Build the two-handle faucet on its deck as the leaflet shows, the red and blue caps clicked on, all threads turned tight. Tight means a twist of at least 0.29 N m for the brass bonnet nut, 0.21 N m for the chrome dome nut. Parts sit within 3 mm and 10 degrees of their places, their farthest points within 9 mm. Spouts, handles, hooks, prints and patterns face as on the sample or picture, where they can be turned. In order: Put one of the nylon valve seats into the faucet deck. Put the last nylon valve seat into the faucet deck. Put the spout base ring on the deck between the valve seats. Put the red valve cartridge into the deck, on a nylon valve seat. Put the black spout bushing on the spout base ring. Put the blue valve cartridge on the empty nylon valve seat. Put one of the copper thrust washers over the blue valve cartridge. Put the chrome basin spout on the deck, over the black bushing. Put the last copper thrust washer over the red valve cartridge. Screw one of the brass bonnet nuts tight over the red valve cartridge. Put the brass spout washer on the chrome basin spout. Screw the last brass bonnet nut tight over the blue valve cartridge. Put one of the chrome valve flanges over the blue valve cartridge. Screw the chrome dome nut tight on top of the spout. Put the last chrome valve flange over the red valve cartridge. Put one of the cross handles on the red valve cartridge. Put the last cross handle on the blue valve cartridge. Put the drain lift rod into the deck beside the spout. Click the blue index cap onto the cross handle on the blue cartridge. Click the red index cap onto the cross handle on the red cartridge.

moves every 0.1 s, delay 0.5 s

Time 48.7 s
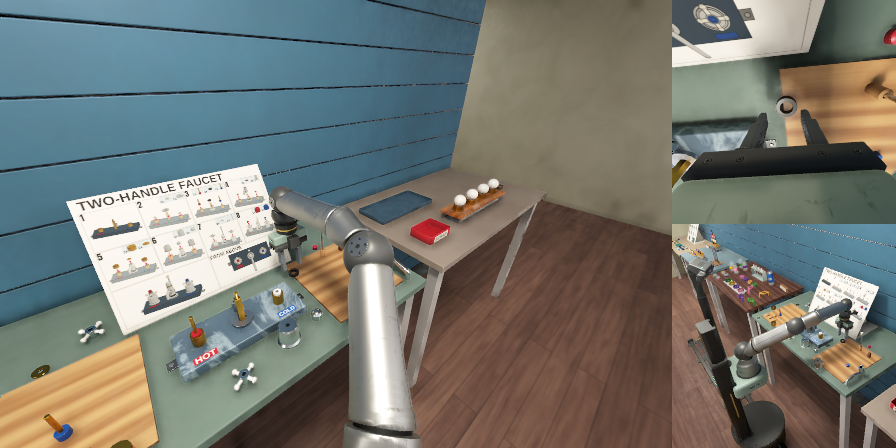C529 R465639423505600493578500563047e516579355

R501513500
R500514500
R500511499
R500507500
R500502500
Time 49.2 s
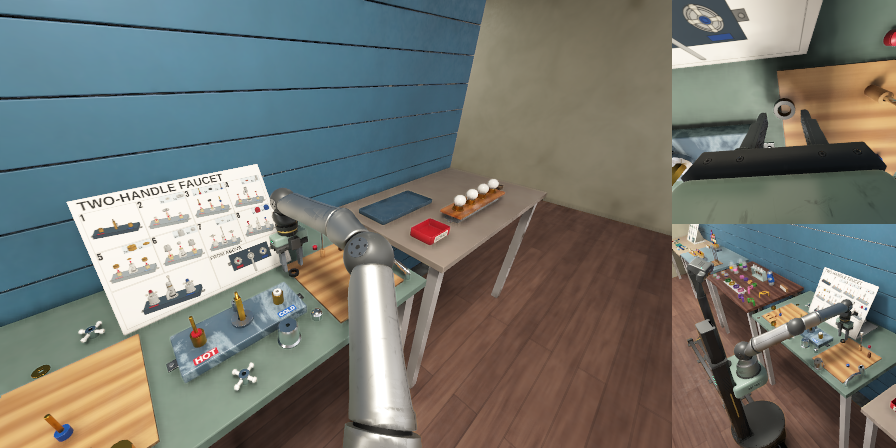C529 R465640423505600493578500563047e517579355

hold
R500500500500500500460
R500500500500500500460
R500500500500500500465
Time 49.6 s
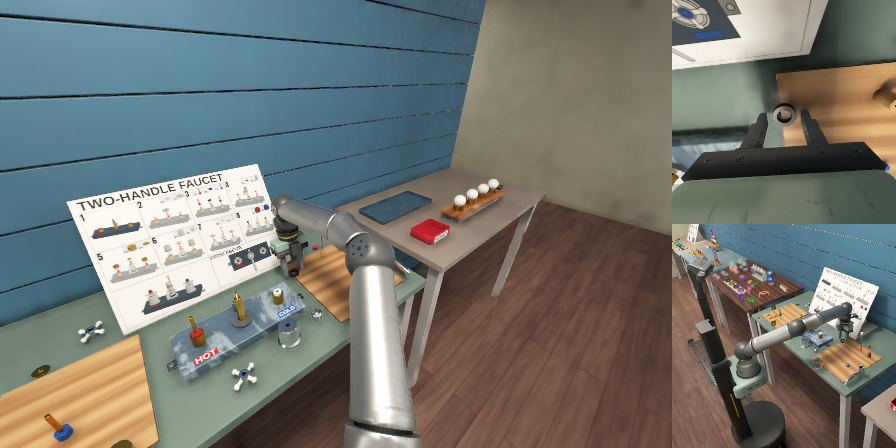C529 R465645423505600493578500563047e518581356

hold
hold
hold
R499492499
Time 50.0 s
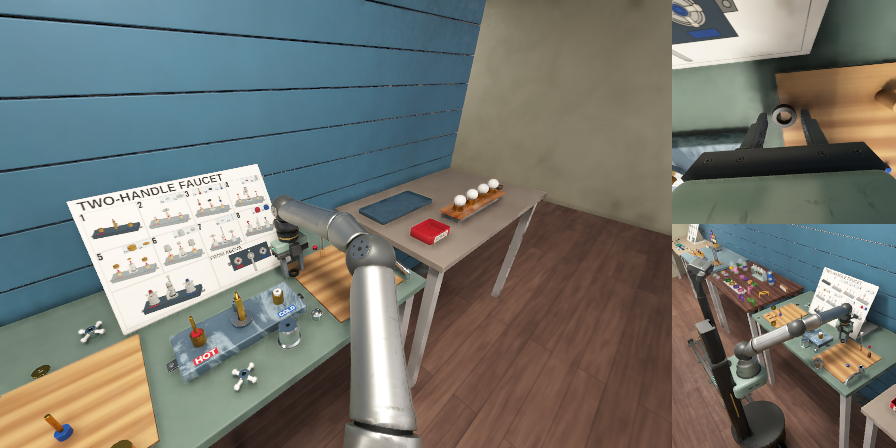C529 R465645423505600493578500563034e517581356

R498483497
R495472489
R490465480
R485465469
R481471463
R479477459
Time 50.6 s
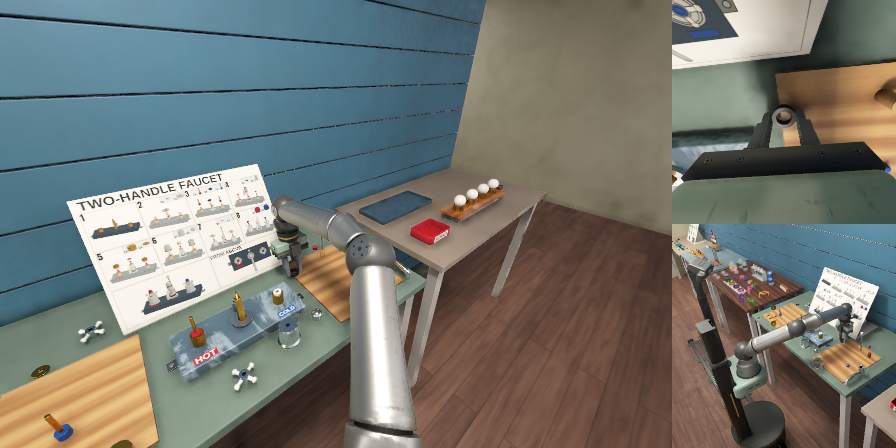C529 R465643423505600493578500563034e517579355

R479480457
R478481456e499475480
R478482456
R478482456
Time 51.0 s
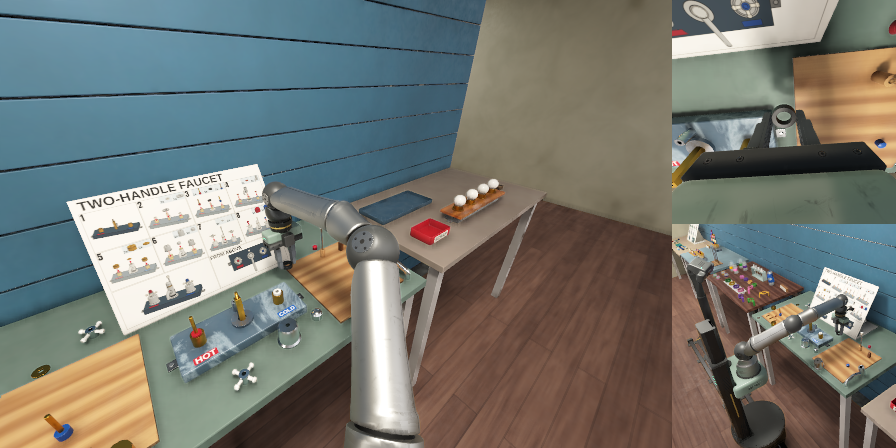C529 R460629413505600494578500563034e518569349

R479482457
R481485461
R484490467500499500500
R488496477
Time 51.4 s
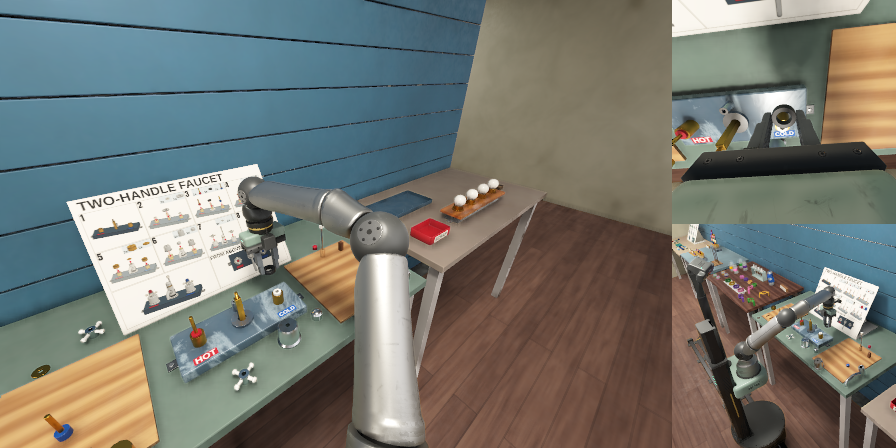C529 R450620394505600494578500563034e518558341

R493500487
R497502495
hold
hold
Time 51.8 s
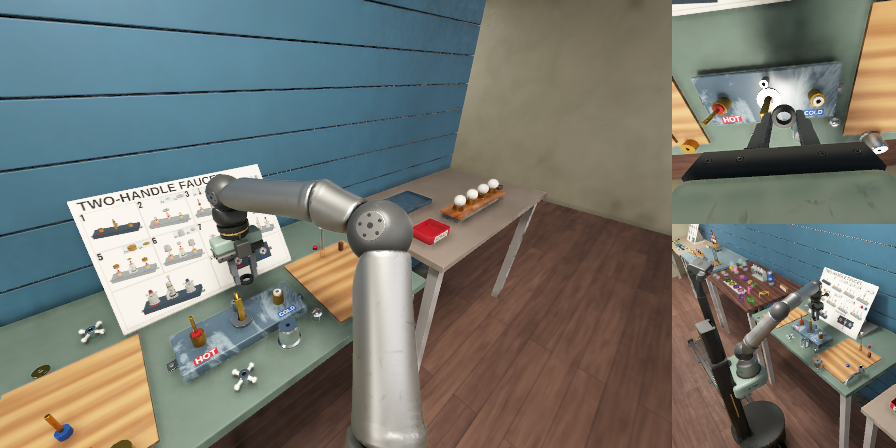C529 R441613376505600494578500563034e516551334

R500500500
R500501500500500500507
R500506500
R500513500
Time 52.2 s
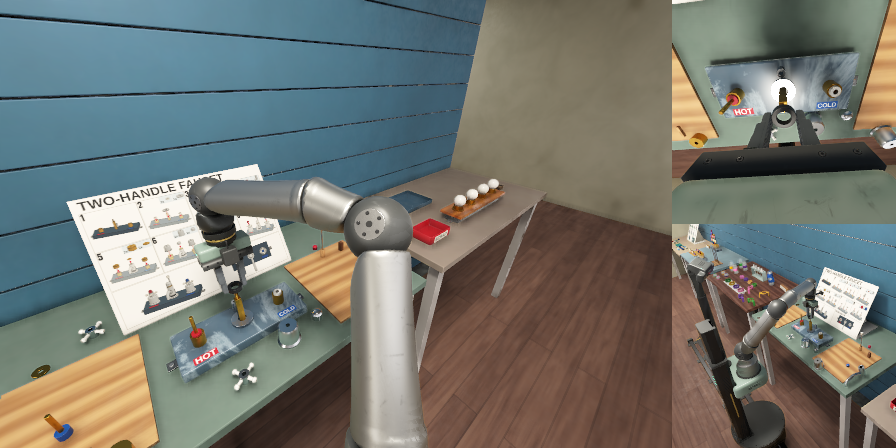C529 R439613371505600494578500563034e515550333

R500516500
R500517500
R500516500
R500515500
R500520500
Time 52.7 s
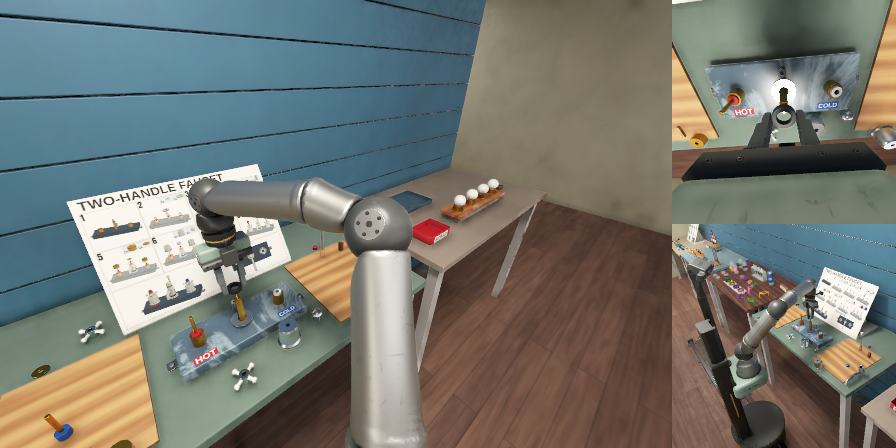C529 R438614371505600494578500563034e516550333

R500528500
R500529500
R500526500
R500519500500500500500
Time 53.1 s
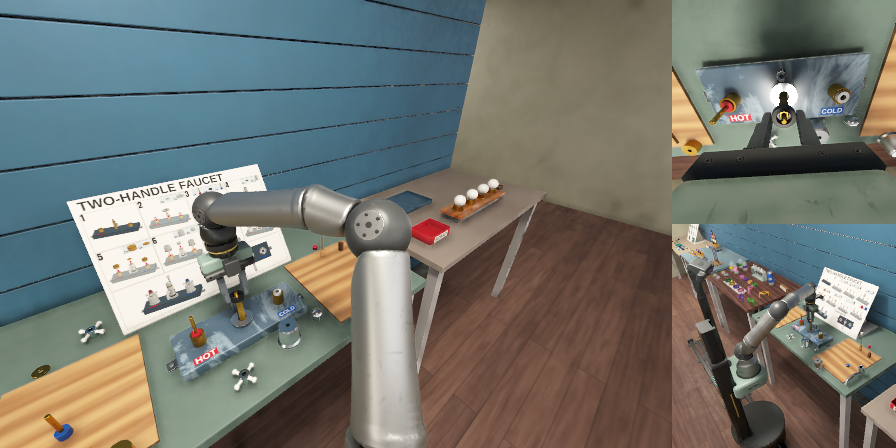C529 R439621371506600494577500563034e516552335

R501511500
R500504500
hold
hold
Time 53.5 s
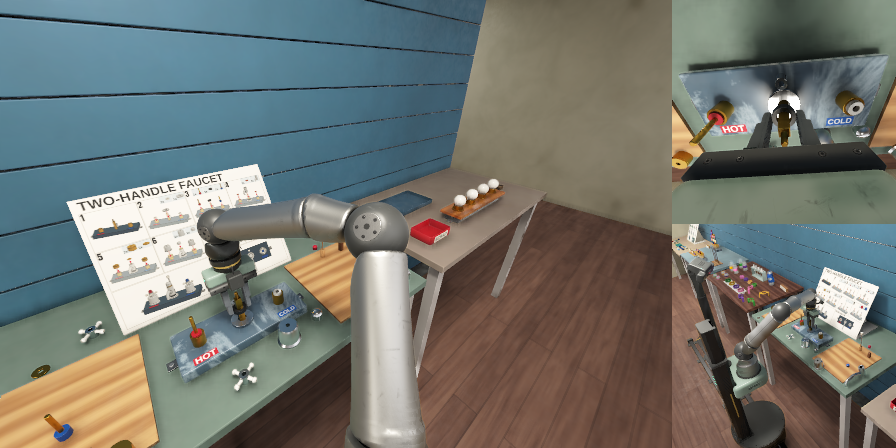C529 R438633371505600493577500563034e516556339

hold
R500500500500500500510
hold
hold
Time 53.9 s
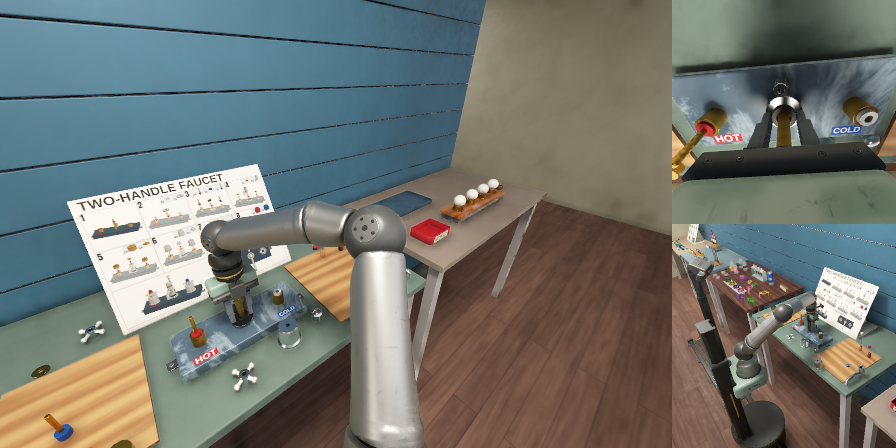C529 R438638371505600493577500563034e516557340

hold
hold
hold
R501495499
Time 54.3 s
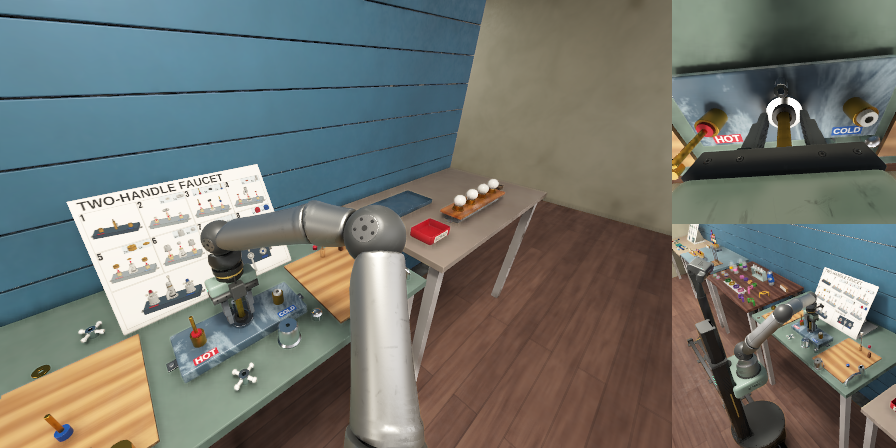C529 R438638371505600493577500563044e516557340

R503491497
R510490489
R516493480
R518498478
R516503480
R512504486
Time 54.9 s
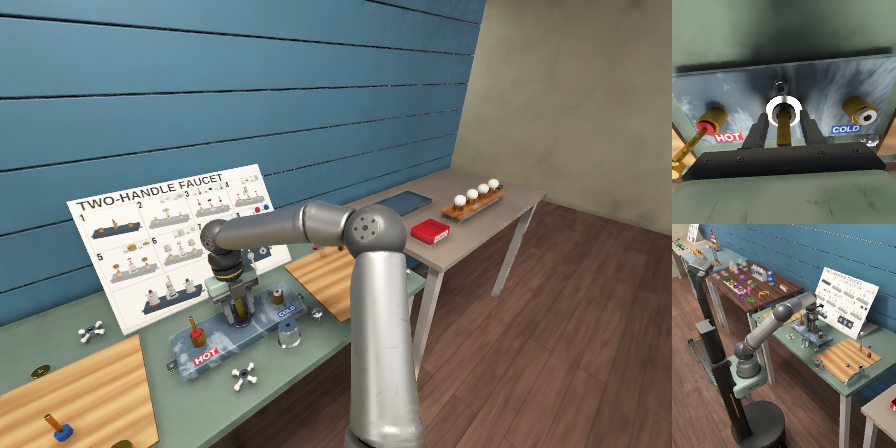C529 R439636370505600493577500563044e516556339

R507502491
R503501496
hold
hold
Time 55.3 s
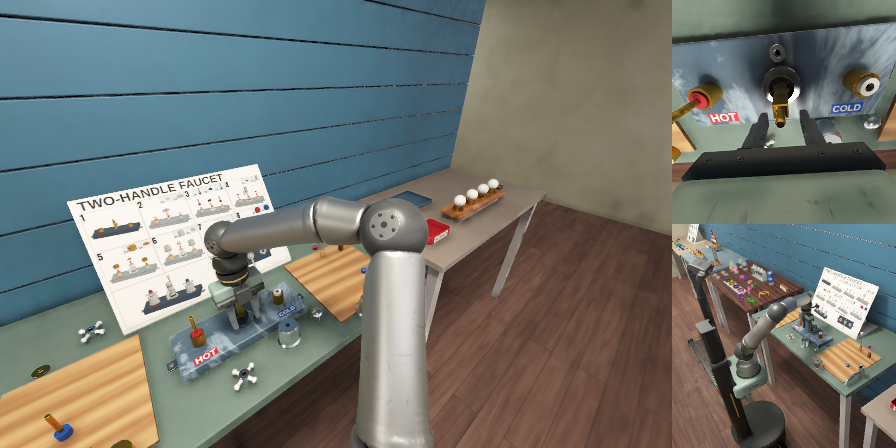C529 R446635361505600494577500563044e523550332

hold
B500500503
B500500510
B500500521
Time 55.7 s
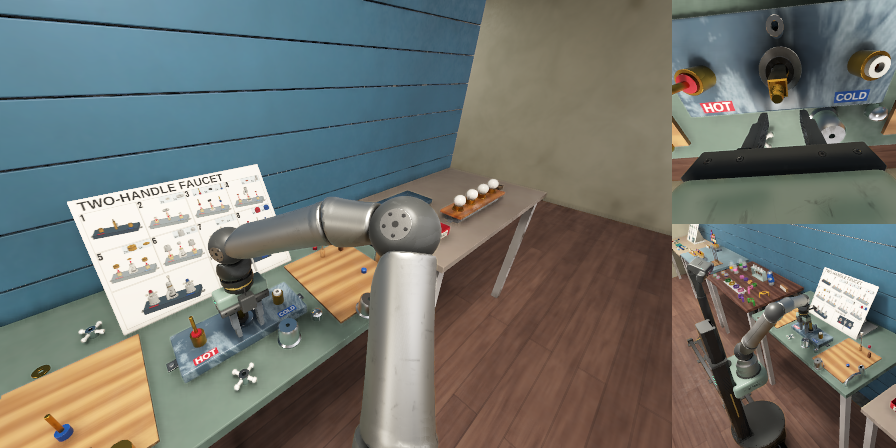C529 R448635359505600493577500563044e525549331

B500500533
B500500543
B500500552
B500500560
B500500566
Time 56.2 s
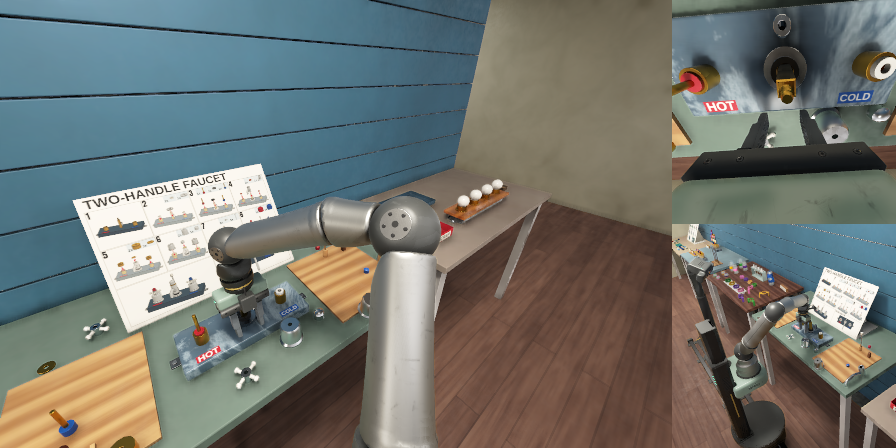C529 R448635359505600493577500563044e525549331

B500500572
B500500576
B500500578
B500500577
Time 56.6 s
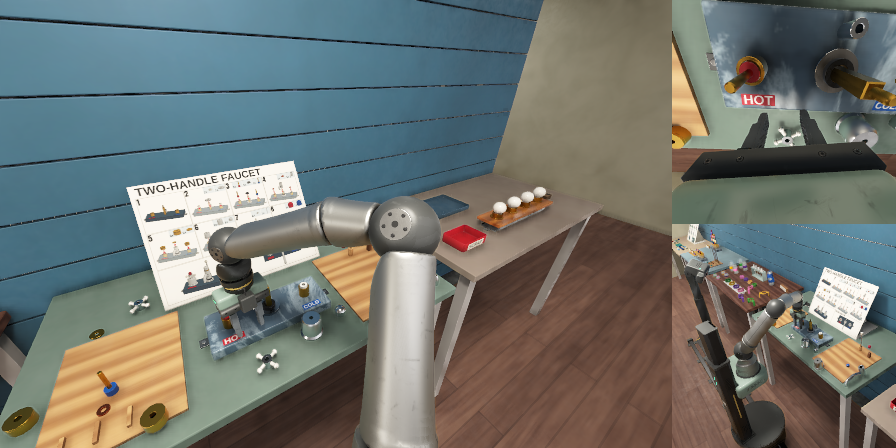C529 R448635359506600493577500563044e525549331

B500500575
B500500572
B500500569
B500500562
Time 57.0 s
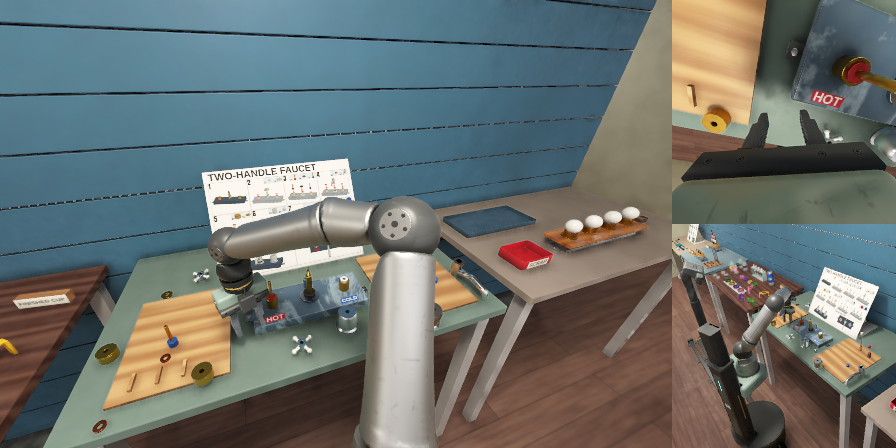C529 R448635359506600493577500563044e525549331

B500500554
B500500545
B500500536
B500500525
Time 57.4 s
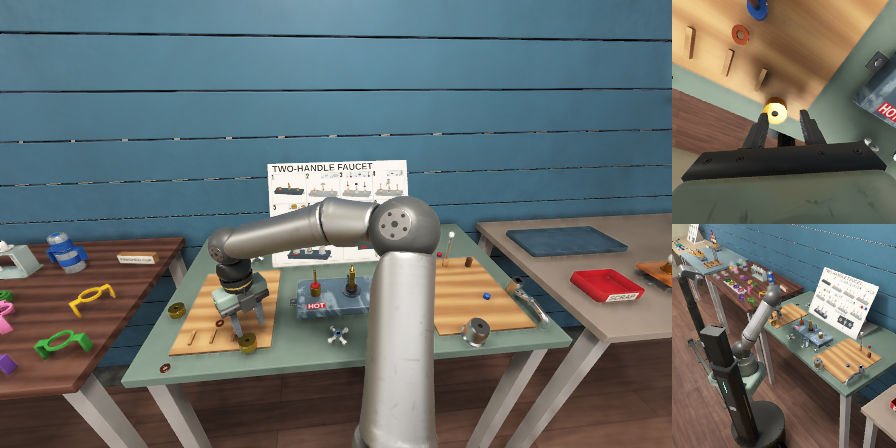C529 R448635359506600493577500563044e525549331

B500500513
hold
hold
R500492501 B500500500
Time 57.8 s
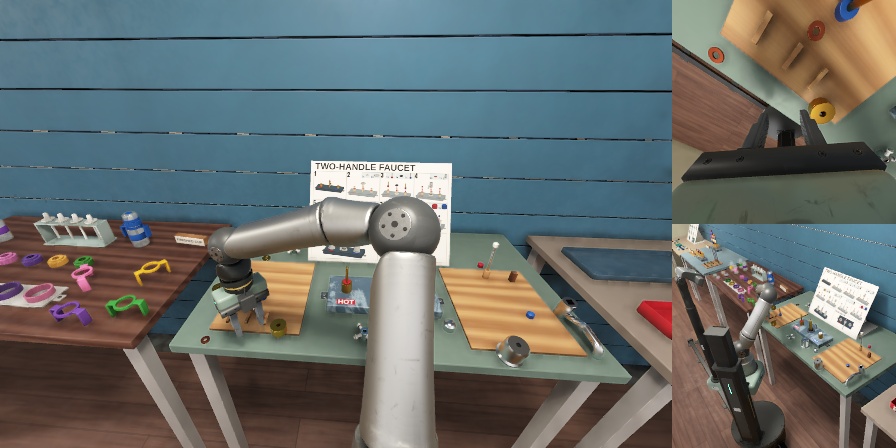C529 R448635359506600493577500563044e525549331

R500484504
R502475514500501500500
R503471527500502500497
R504477540500504500500
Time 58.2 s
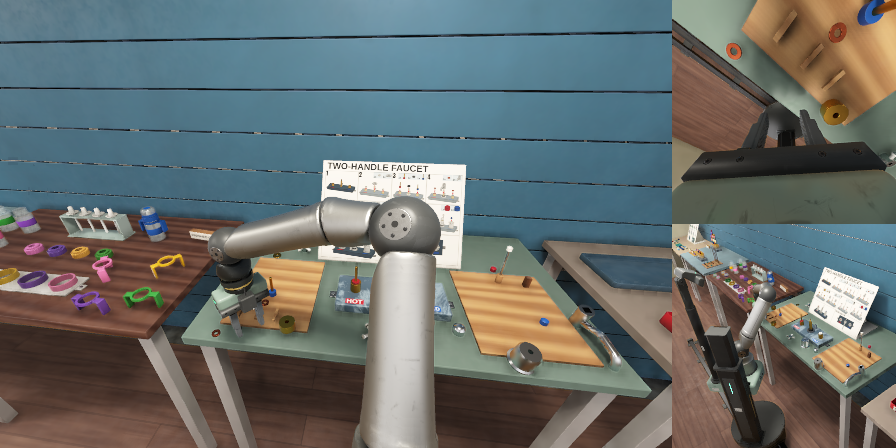C529 R448635359506600493577500563044e525549331

R505488548500504500497
R506495551500504500500
R506499550500504500497
R505502545501504500500
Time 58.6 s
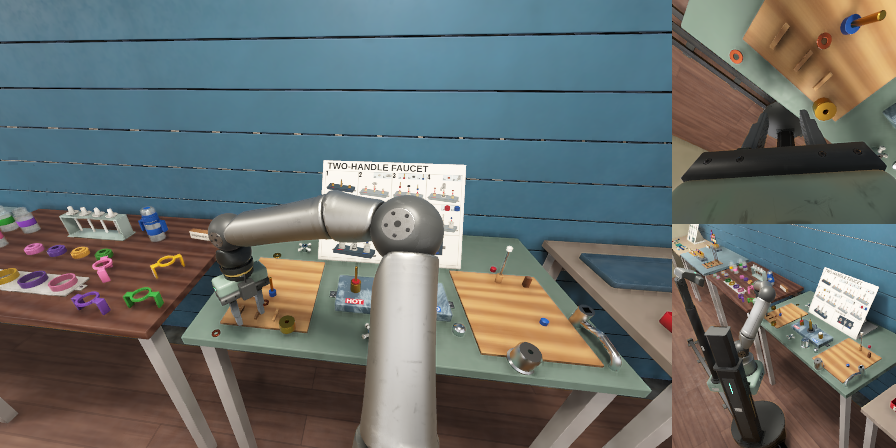C529 R449625365505600493578500562041e525548330

R504505538501503500497
R502507525501502500500
R501508513500501500497
R500504504
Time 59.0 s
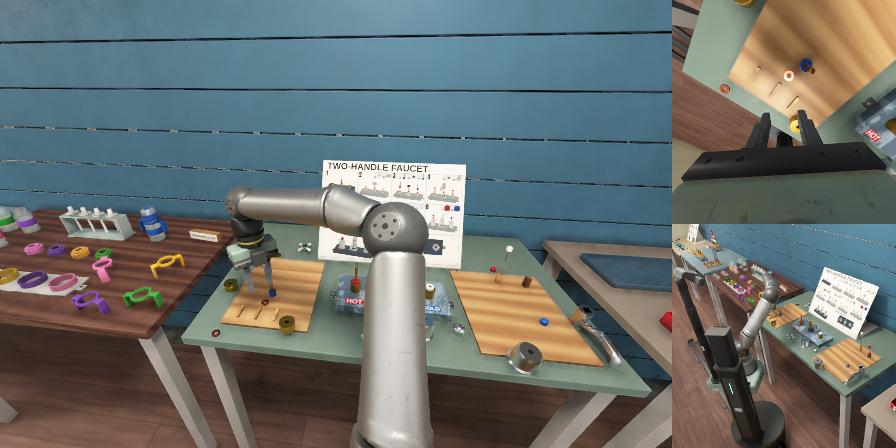C529 R451622387505600492582500557035e522556339

R500502501501500500497
hold
R500500500500500500497
hold
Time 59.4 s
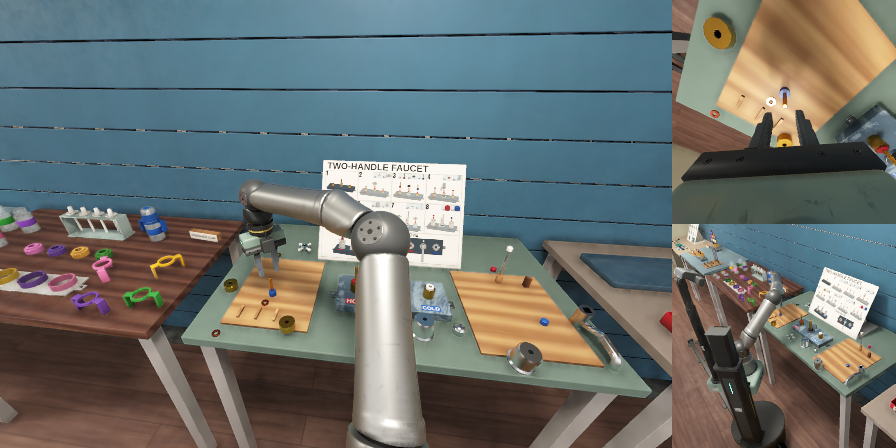C529 R453624399504600492584500554029e519562344

R500501500500500500497
R500506499
R500513500
R500522500
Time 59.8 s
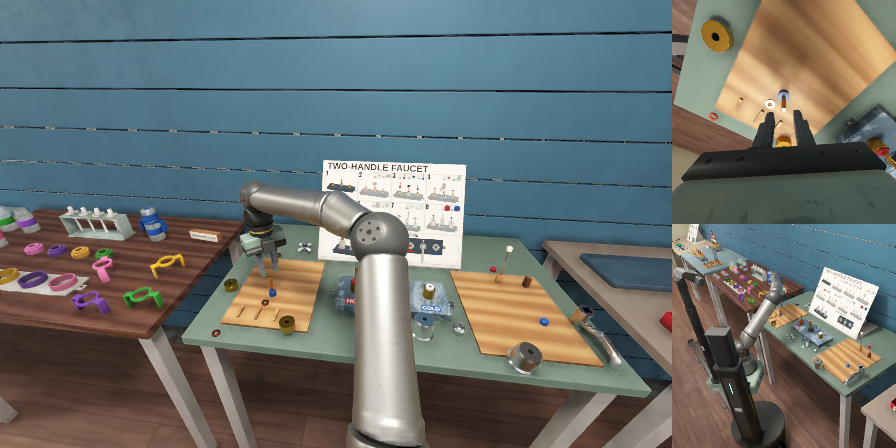C529 R453625399504600493584500554023e519562344

R500527500
R500527500
R500524500
R500517500
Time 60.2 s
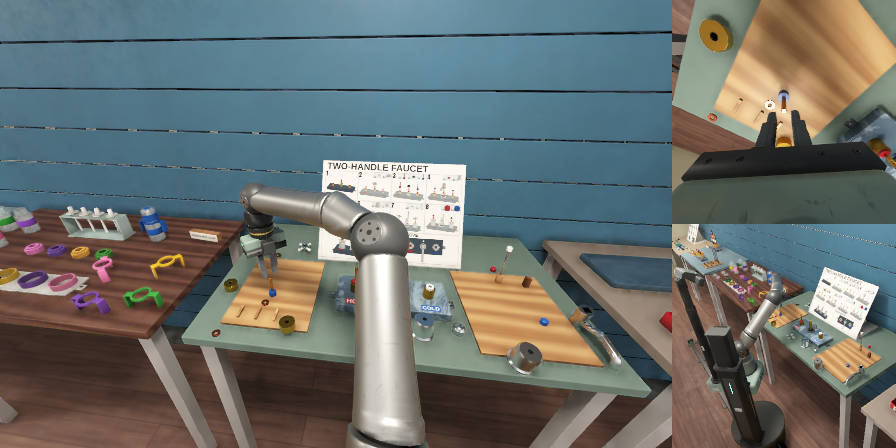C529 R452628399504600493584500554020e519563345

R500510500
R500504500
hold
R500500500500500500480
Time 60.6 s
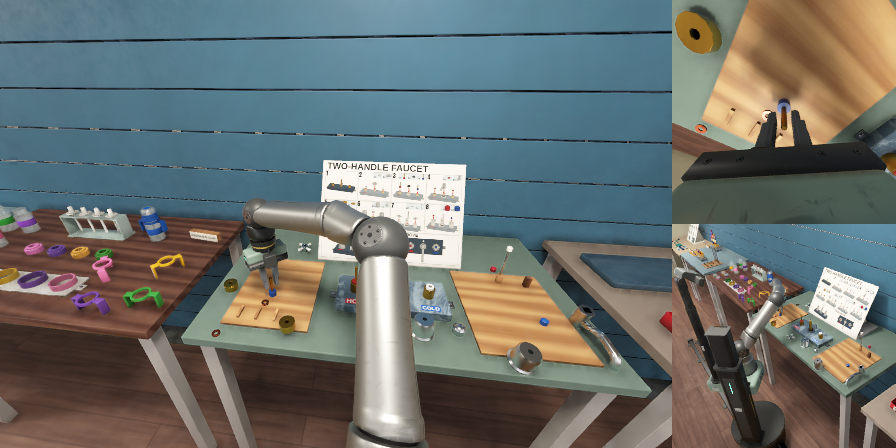C529 R452639399505600493584500554020e520567348

hold
hold
hold
hold
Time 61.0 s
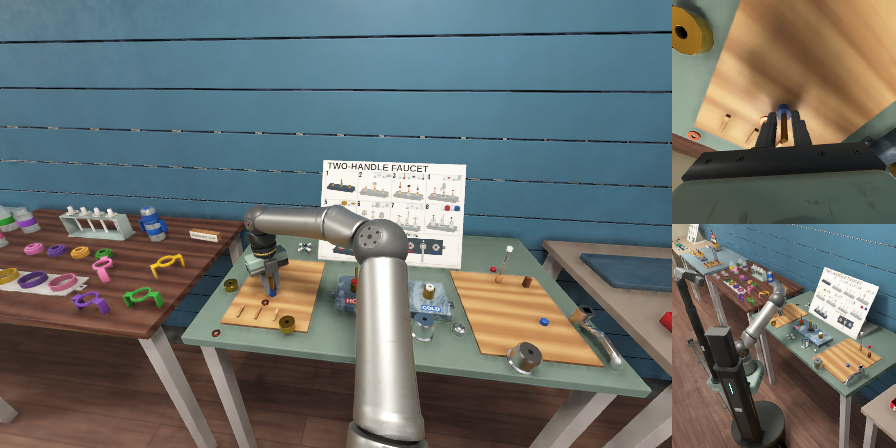C529 R452642399504600493584500554020e520568348

hold
R500492500
R500483500
R501469500
R503458500
R511452499
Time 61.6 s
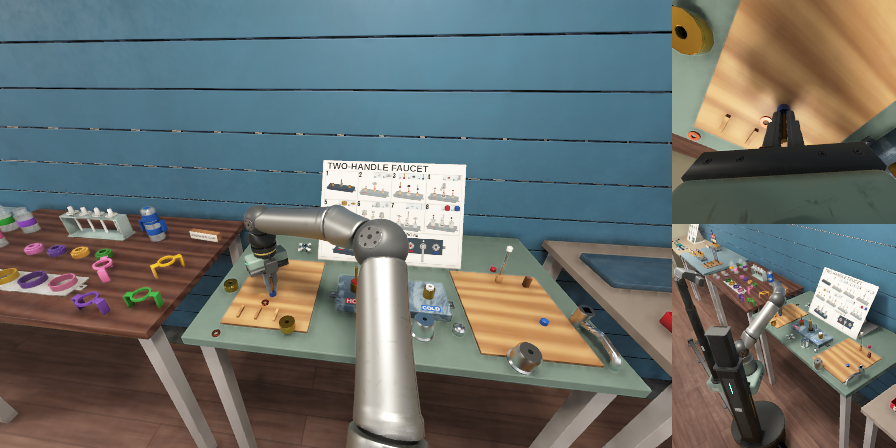C529 R452642399504600493584500554007e520568348

R521456499
R533466498
R543477498
R550487497e529485479
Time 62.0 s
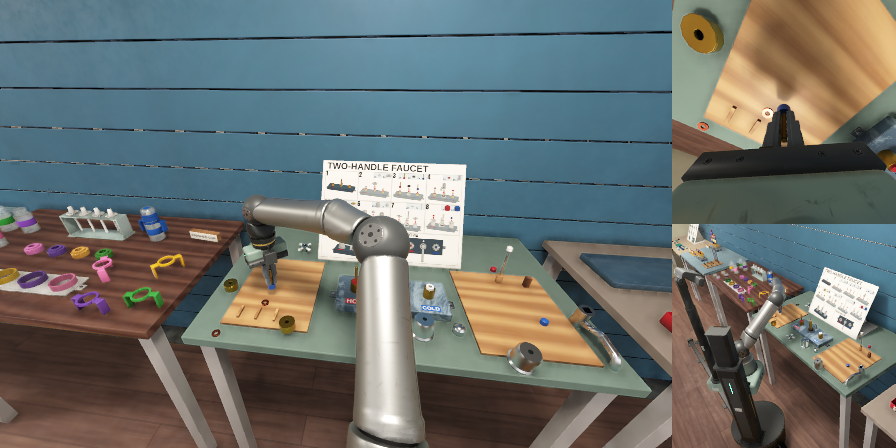C529 R453629399504600493584500554007e520563345

R551494497
R552496497
R552496497
R552495497
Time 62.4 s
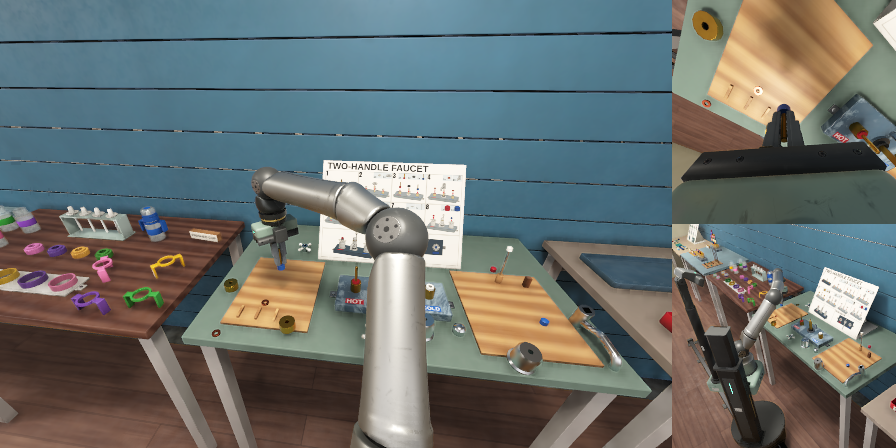C529 R467614398504600493584500554007e528556338

R552496497
R552496497
R552496497
R551496498
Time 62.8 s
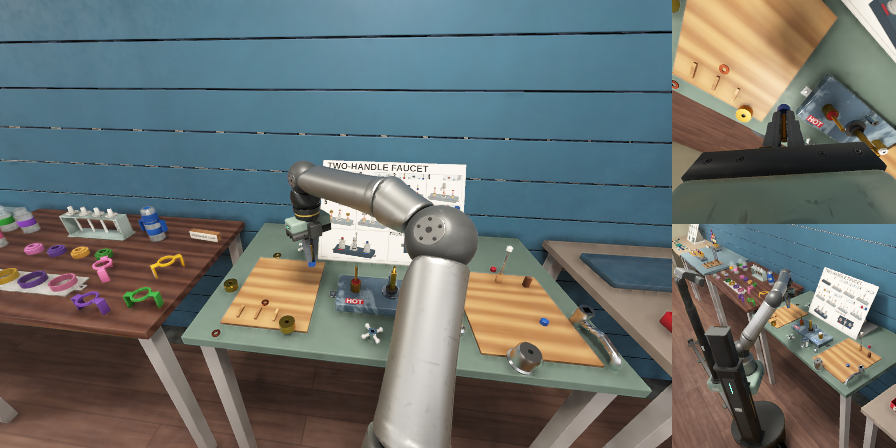C529 R487612397504600493584500554007e538553331

R551495497
R552496497
R552496497
R551496498
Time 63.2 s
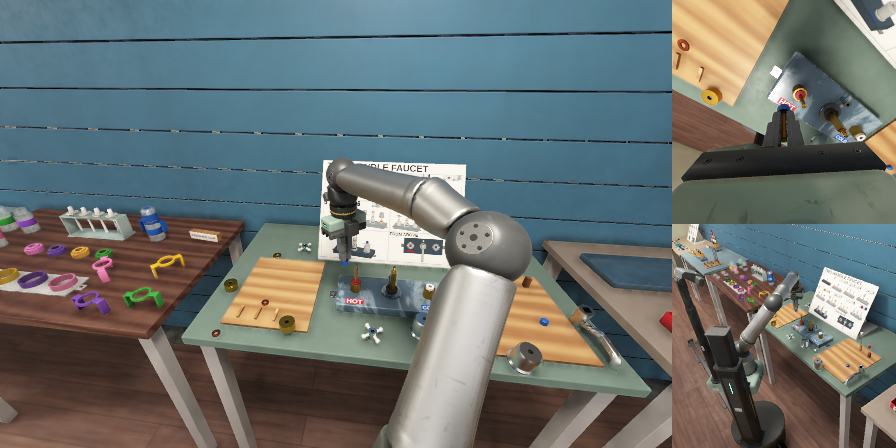C529 R513610395504600493584500554007e552550319

R552496498
R552499497
R549503497
R543515498
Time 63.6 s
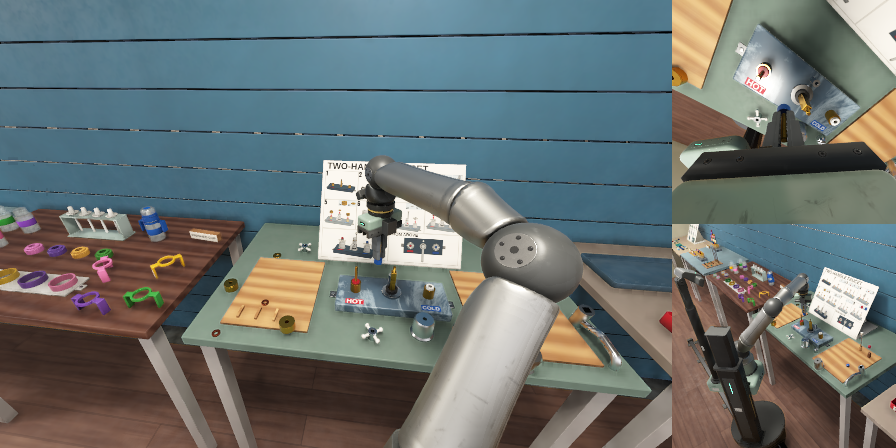C529 R535608394504600493584500554007e561551312

R534527498
R522534499
R511533499
R503526500
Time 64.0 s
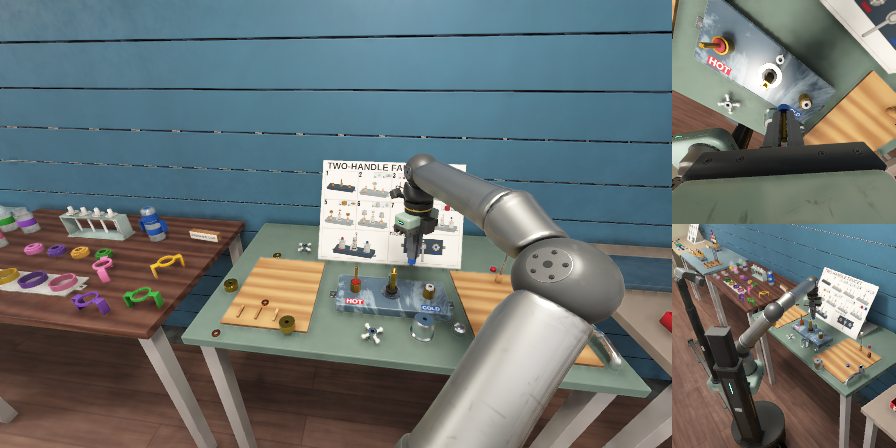C529 R558607392504600493584500554007e568553307

R500516500
R500507500
R500502500
hold
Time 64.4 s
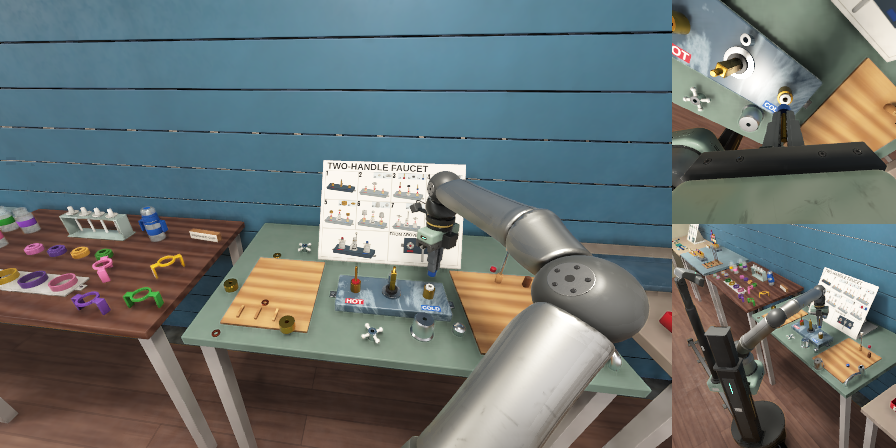C529 R568620392504600493584500554007e574559306

hold
R500504500
R500508500
R500510500499500501500
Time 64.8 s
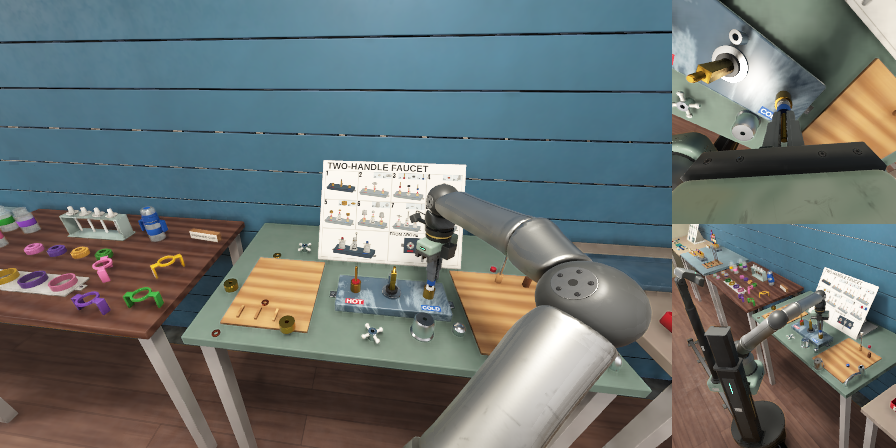C529 R568625392505600493584500554007e575560306

R500509500
R500509500500500500500
R500509500
R500506500
hold
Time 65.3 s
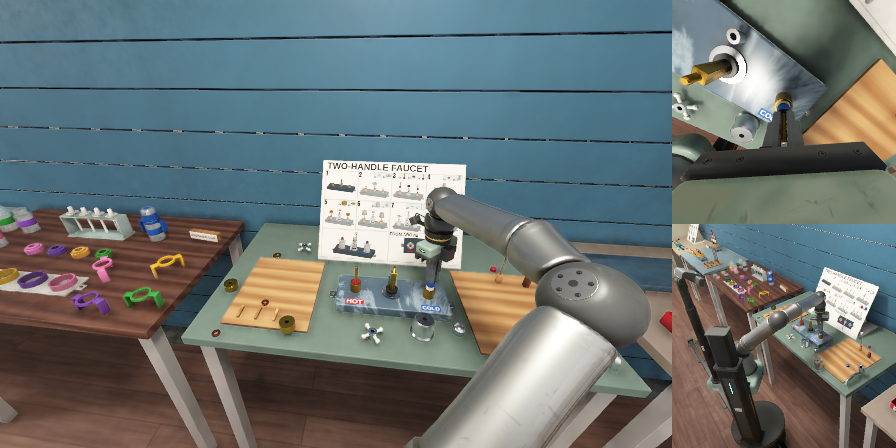C529 R568627392504600493584500554007e576560306

hold
hold
hold
R500507500
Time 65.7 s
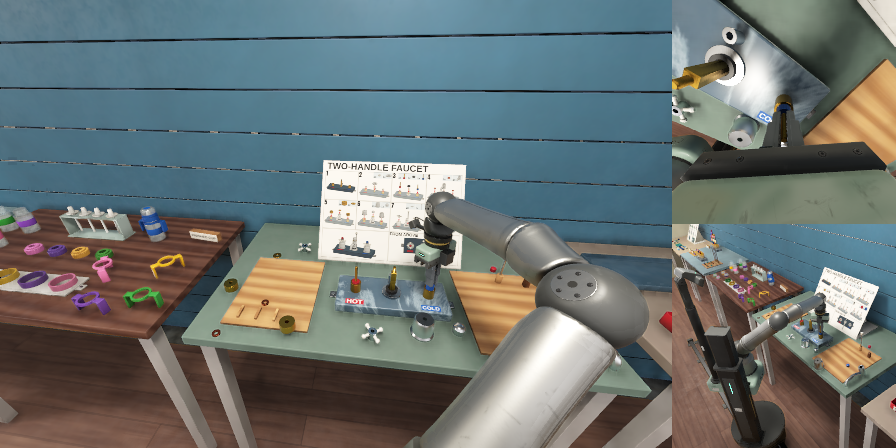C529 R568630392504600493584500554007e577561307

R500512500
R500515500500500500500
R500516500
R500517500
R500520500
R500521500
hold
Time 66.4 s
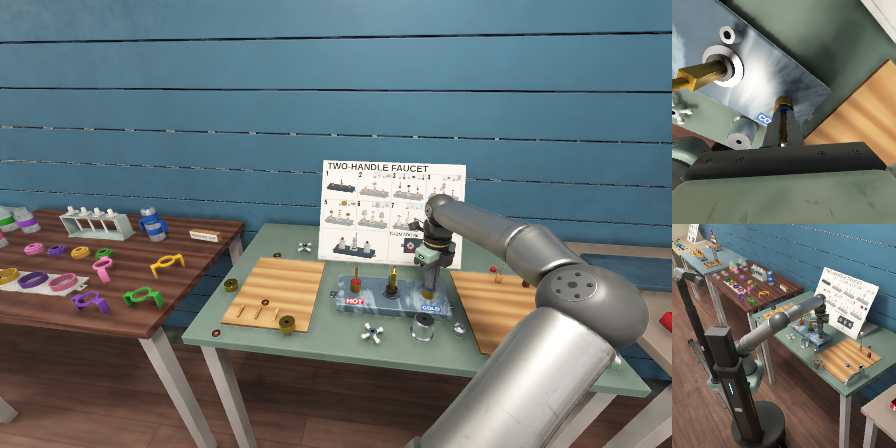C529 R568632392505600493584500554007e577562307

hold
R500511500
R500502500499500500510
R500500500
R500500500500500500500
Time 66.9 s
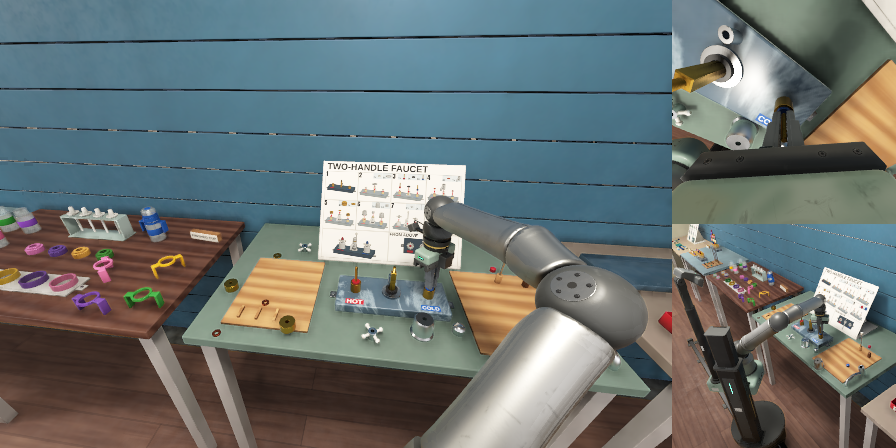C529 R568632392505600493584500554007e577562308

R500499500
hold
hold
hold
R500492500
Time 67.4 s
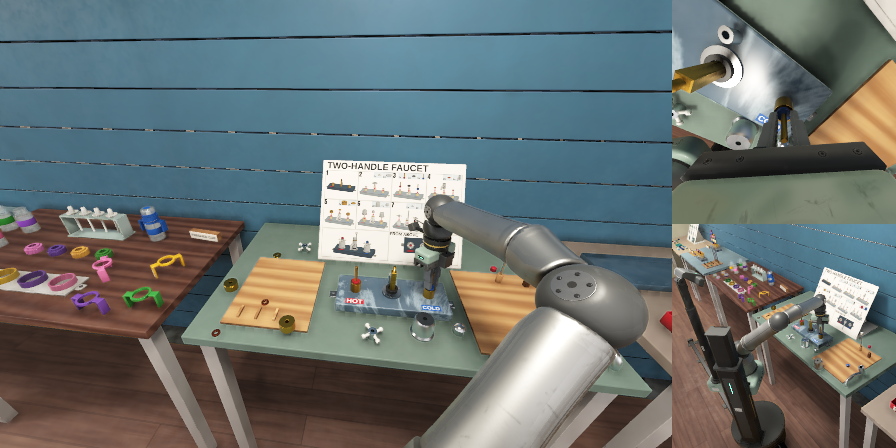C529 R568632392505600492584500554017e577562307

R500482500
R500468500
R498459500
R486461497500502500500
R473471495501505500500
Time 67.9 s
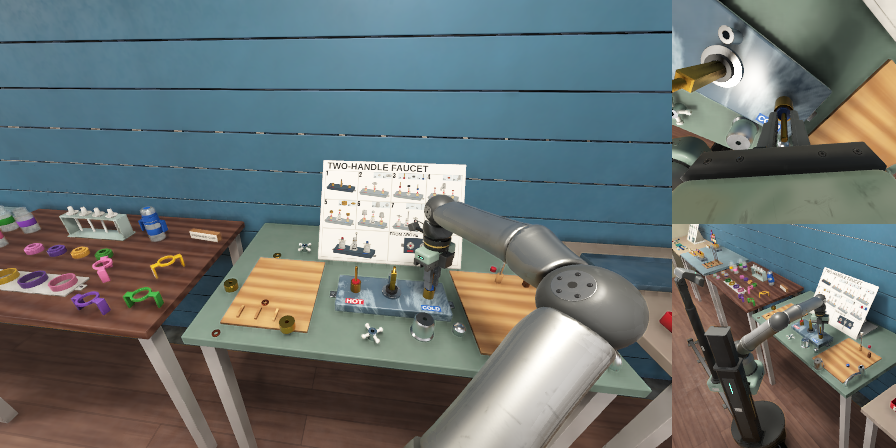C529 R568631392505600493584500554017e577561307

R461487493501507500500
R453501492501508500500
R449508491501508500500
R448509490501509500517
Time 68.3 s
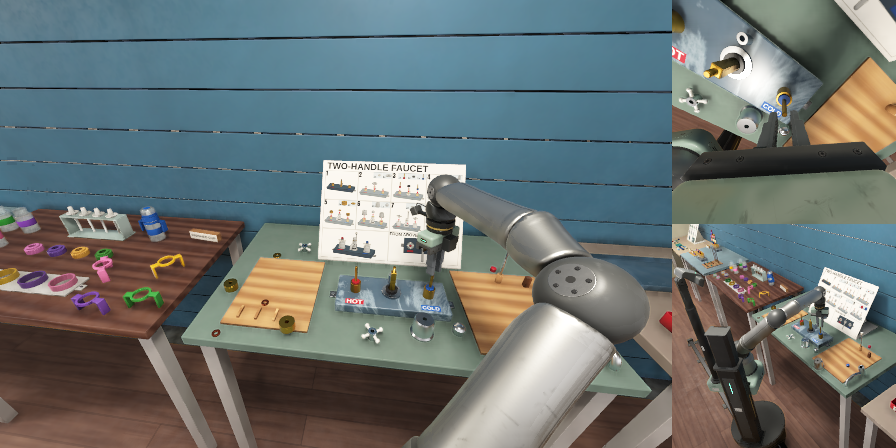C529 R566615391504600493585500553017e572556306

R449510491501509500500
R449509491501509501500
R449509491501508501500
R449509491501508500500
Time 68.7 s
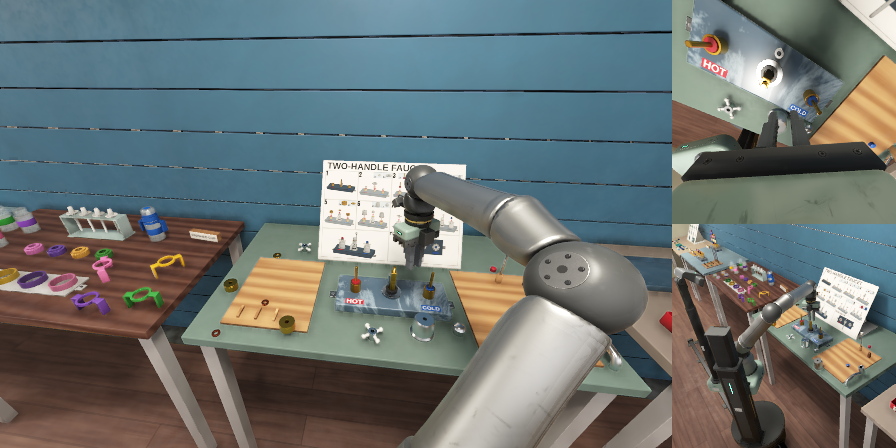C529 R549612389504600494590499544017e567551304

R449509491501509500500
R449508491501509501500
R450508491501509501500
R450509491501508500500
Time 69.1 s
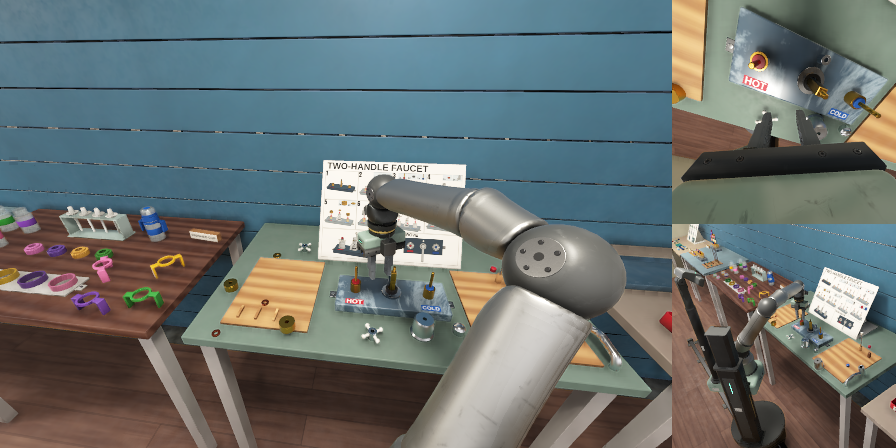C529 R527616384503600495595498532034e559546304

R449509490501508500500
R449509491501509501500
R449508491501509501500
R449509491501509501500
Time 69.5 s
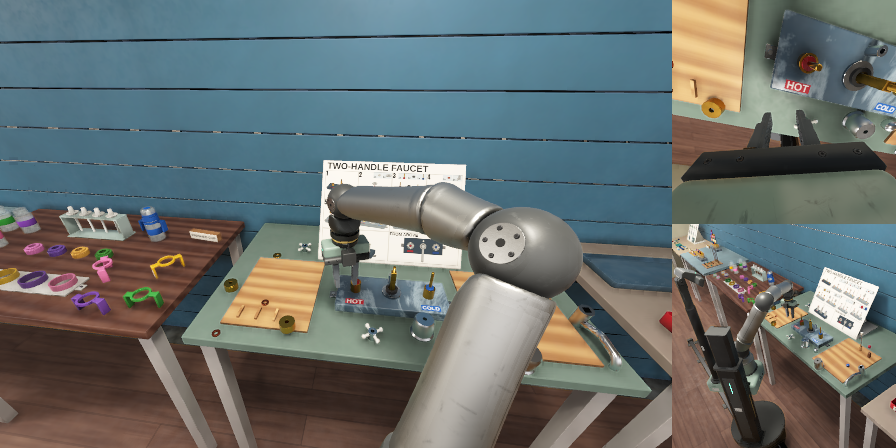C529 R501621380503600496599498517034e547541308

R449509491501508501500
R449508491501508501500
R449508491501509501500
R449509491501509500500
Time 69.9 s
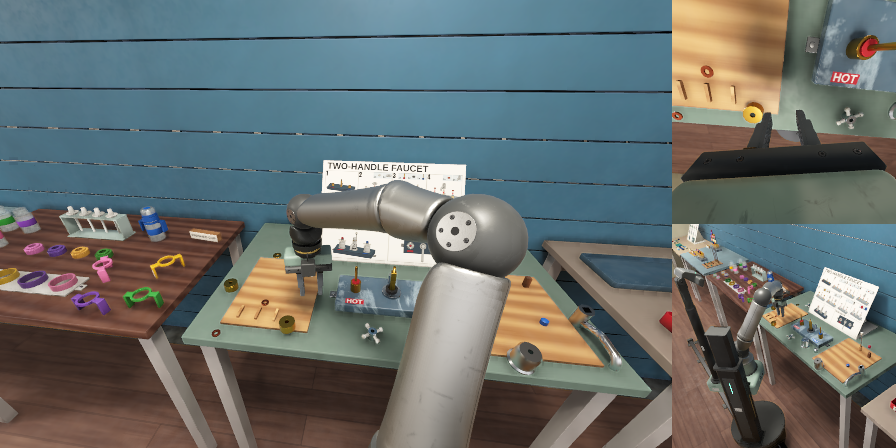C529 R479625376502600497600498504034e536540314

R449509491501509500500
R449508491501508501500
R450509491501508501500e465510513
R452512492501508501500e465511512
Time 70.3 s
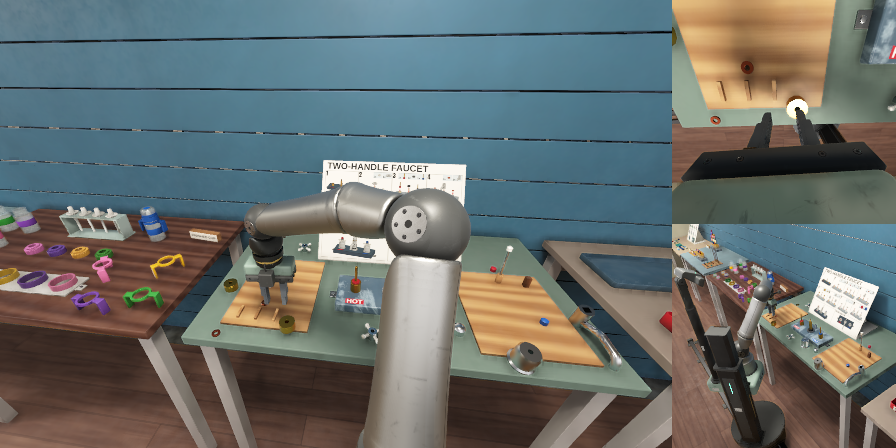C529 R456628372501600499600499490034e525542321

R461519493501507501500e473514515
R475524496500505501500e484518520
R487521498e493515516
R495515499e497508508
